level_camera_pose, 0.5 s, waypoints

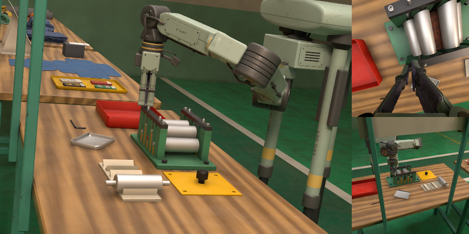R -45 340 1712, 0 100 0, 1 0 -100, 6. Base. Camera 474, 3 22 98, 99 -13 0
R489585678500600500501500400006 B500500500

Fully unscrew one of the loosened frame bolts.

R488585677500600500593500463007
